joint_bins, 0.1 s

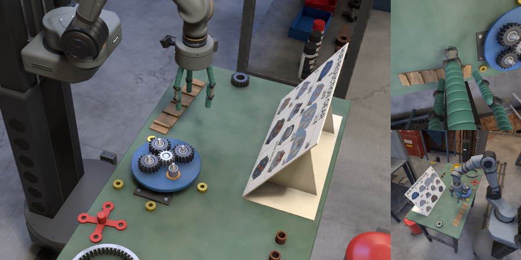R joints 40 -48 14 118 -15 56 -37, 475 -60 115, 0 0 -100, 50 -86 0, 79. Torso joints 752. Base. Camera 854 -1175 1135, -22 68 -70, 94 34 3

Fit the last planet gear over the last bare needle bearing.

119 128 133 125 129 126 149 158 128 128 128 128
